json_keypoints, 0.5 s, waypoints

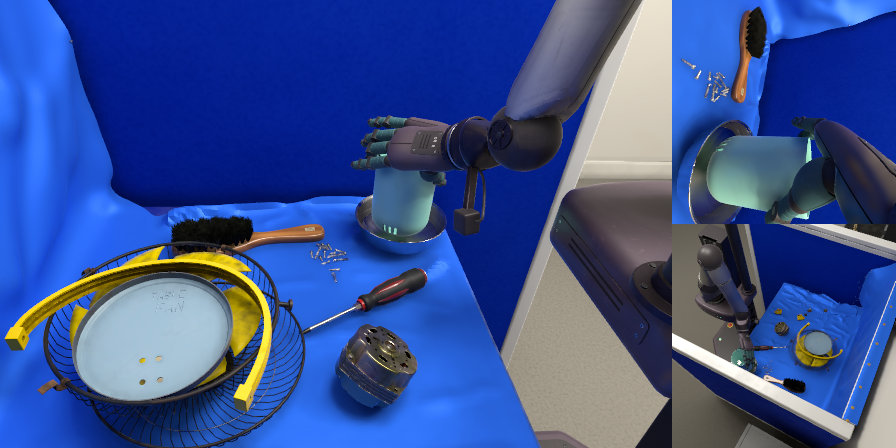R 295 320 123, 67 -18 -73, 37 92 11, 96, tips 6 0 125, 24 129 111, 1 107 126, -15 127 112, -38 123 85. Camera -350 496 487, 82 -9 -57, -7 -100 5
{"arm": {"points": [214.8, 340.9, 210.3, 273.1, 266.1, 116.7, 316.1, 373.0, 129.9], "thumb": [6.1, 0.0, 125.1], "index": [23.7, 129.2, 111.3], "middle": [1.4, 106.9, 126.3], "ring": [-14.9, 127.4, 112.4], "little": [-38.0, 123.4, 84.8]}}

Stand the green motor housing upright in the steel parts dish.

{"arm": {"points": [214.6, 341.2, 206.2, 274.4, 270.1, 113.1, 314.4, 369.7, 125.4], "thumb": [5.7, 6.2, 125.6], "index": [23.8, 130.9, 110.6], "middle": [1.5, 100.6, 127.2], "ring": [-14.9, 127.5, 112.3], "little": [-38.7, 123.1, 84.3]}}
